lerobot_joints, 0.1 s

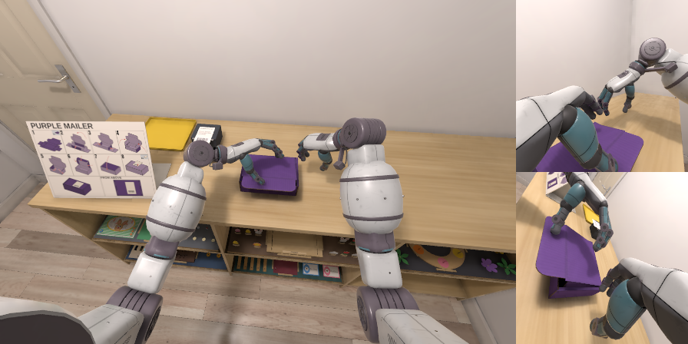R joints 31 10 -6 108 30 -90 -41, 679 -150 135, 19 -12 -97, 61 80 2, 60, tips 21 18 153, 30 98 154, 6 98 155. L joints 23 14 -9 105 69 -66 -14, 620 13 153, -6 -69 -73, -77 50 -41, 95, tips 21 0 153, 30 -115 154, 6 -115 154. Torso joints 554. Base. Head 6 50. Camera 124 7 710, 64 6 -76, 10 -100 0
{"right_j1.pos": 30.6, "right_j2.pos": 10.0, "right_j3.pos": -6.1, "right_j4.pos": 108.0, "right_j5.pos": 30.3, "right_j6.pos": -89.9, "right_j7.pos": -40.6, "right_grip.pos": 50, "right_thumb_x.pos": 21.1, "right_thumb_y.pos": 18.2, "right_thumb_z.pos": 153.2, "right_index_x.pos": 30.3, "right_index_y.pos": 98.3, "right_index_z.pos": 154.2, "right_middle_x.pos": 5.9, "right_middle_y.pos": 98.4, "right_middle_z.pos": 154.7, "left_j1.pos": 22.6, "left_j2.pos": 13.6, "left_j3.pos": -8.9, "left_j4.pos": 105.4, "left_j5.pos": 69.3, "left_j6.pos": -66.4, "left_j7.pos": -13.7, "left_grip.pos": 79, "left_thumb_x.pos": 21.1, "left_thumb_y.pos": -0.4, "left_thumb_z.pos": 153.5, "left_index_x.pos": 29.6, "left_index_y.pos": -115.4, "left_index_z.pos": 154.3, "left_middle_x.pos": 5.9, "left_middle_y.pos": -115.3, "left_middle_z.pos": 154.3, "t1.pos": 554.5, "forward.pos": 0.0, "left.pos": 0.0, "turn_left.pos": 0.0, "pan.pos": 5.5, "tilt.pos": 49.8}

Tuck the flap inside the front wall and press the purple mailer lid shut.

{"right_j1.pos": 41.8, "right_j2.pos": 7.6, "right_j3.pos": -11.8, "right_j4.pos": 93.1, "right_j5.pos": 29.8, "right_j6.pos": -96.7, "right_j7.pos": -41.0, "right_grip.pos": 50, "right_thumb_x.pos": 21.1, "right_thumb_y.pos": 18.0, "right_thumb_z.pos": 153.2, "right_index_x.pos": 30.2, "right_index_y.pos": 98.5, "right_index_z.pos": 154.2, "right_middle_x.pos": 5.9, "right_middle_y.pos": 98.5, "right_middle_z.pos": 154.6, "left_j1.pos": 21.2, "left_j2.pos": 13.5, "left_j3.pos": -8.9, "left_j4.pos": 104.6, "left_j5.pos": 69.8, "left_j6.pos": -65.4, "left_j7.pos": -15.8, "left_grip.pos": 80, "left_thumb_x.pos": 21.2, "left_thumb_y.pos": 0.5, "left_thumb_z.pos": 153.3, "left_index_x.pos": 29.6, "left_index_y.pos": -115.6, "left_index_z.pos": 154.3, "left_middle_x.pos": 6.0, "left_middle_y.pos": -115.5, "left_middle_z.pos": 154.3, "t1.pos": 554.7, "forward.pos": -0.2, "left.pos": 0.0, "turn_left.pos": 0.0, "pan.pos": 5.5, "tilt.pos": 49.8}
